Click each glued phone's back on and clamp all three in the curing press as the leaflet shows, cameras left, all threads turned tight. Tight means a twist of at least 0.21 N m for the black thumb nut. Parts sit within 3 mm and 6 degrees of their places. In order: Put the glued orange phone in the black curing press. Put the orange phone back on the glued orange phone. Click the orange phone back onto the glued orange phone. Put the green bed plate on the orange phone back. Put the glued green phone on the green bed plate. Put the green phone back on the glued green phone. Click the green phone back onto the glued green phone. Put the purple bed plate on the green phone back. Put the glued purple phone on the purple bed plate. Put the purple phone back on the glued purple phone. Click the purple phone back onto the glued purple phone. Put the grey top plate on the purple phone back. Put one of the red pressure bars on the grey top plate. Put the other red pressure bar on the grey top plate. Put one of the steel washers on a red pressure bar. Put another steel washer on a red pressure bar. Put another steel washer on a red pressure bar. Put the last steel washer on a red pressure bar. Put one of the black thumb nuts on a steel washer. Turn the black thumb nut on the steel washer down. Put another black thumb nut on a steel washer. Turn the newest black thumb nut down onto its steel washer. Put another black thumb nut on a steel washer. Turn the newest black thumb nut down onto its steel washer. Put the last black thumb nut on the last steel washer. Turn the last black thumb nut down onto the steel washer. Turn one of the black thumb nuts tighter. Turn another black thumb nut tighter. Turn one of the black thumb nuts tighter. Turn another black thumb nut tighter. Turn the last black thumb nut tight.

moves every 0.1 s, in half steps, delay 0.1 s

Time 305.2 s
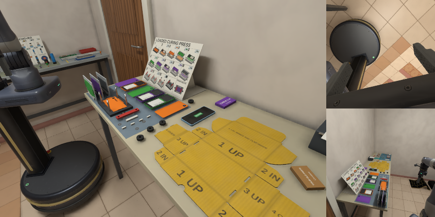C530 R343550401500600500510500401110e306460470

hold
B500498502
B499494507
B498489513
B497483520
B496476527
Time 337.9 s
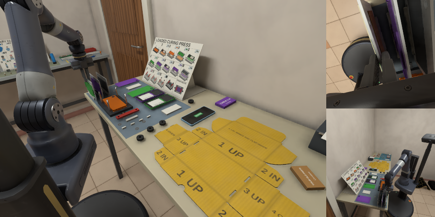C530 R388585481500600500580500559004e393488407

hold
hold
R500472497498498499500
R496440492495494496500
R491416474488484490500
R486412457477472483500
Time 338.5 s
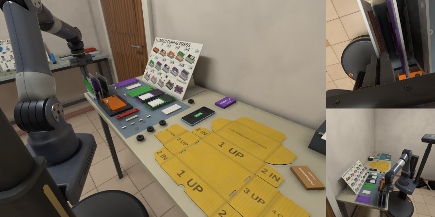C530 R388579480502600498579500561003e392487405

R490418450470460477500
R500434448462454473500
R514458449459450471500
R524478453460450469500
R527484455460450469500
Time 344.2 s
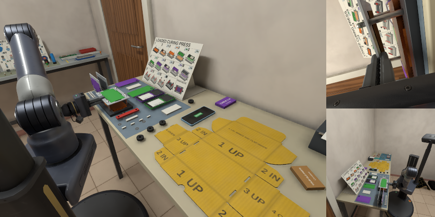C530 R422595442580500560500600501003e360517434

R501526498
R501530498
R501530498
R501526498
R501520498
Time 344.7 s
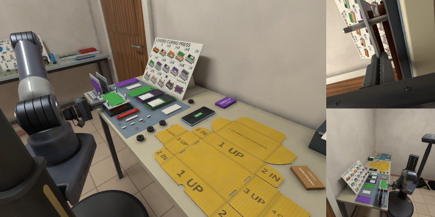C530 R422601442580500560500600501003e357526439

R501510498
hold
hold
R500498500500500500510
R500496500500500500506
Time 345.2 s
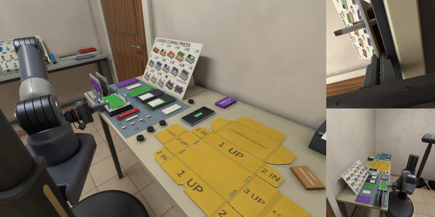C530 R422604442580499560500600501003e356530442

hold
R500500497
R488500487
R473496480502500501540
R463474487502502501540
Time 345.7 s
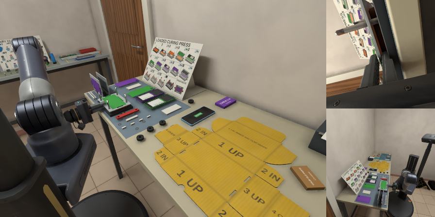C530 R422603441580499560500600501009e353530440

R466450500505506507540
R481434504518524515540
R499430504532542524540
R505434504540550531540
R507436501541552532535
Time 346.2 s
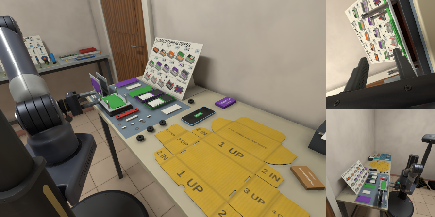C530 R414590440589501545491598515048e356506421

R510442501542552530500
R513450500544554532500
R514462502544554532500
R517472501542552530500
R521486500541552529500
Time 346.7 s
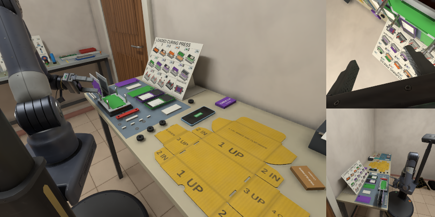C530 R417576440598521501483578560083e377489405

R524494499542552530500
R524500502541552532500
R523504504541552532500
R523506507544554532500
R522506505542554530500
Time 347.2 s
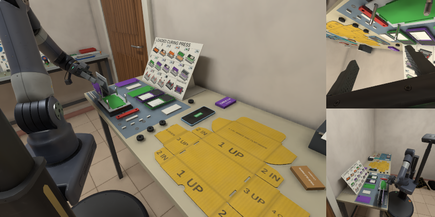C530 R423574441579554470502546589083e389485399

R520506504542554528500
R517508504542554525500
R516510503540556524500
R516510503540558524500
R514512502539560522500
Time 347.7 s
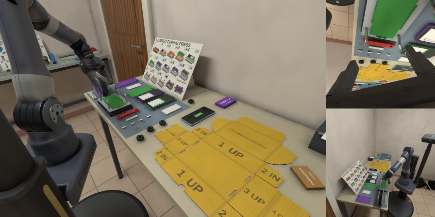C530 R427576442547581466538516591083e397482391

R514514502539560519500
R514514502537560518500
R514512502537562518500
R515512504537562521500
R516510506534558518500
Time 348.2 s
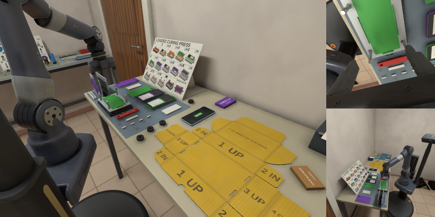C530 R431580443514597482581499559083e400481384

R510506503521536510500
R503502500507512504500
R500500500
hold
hold
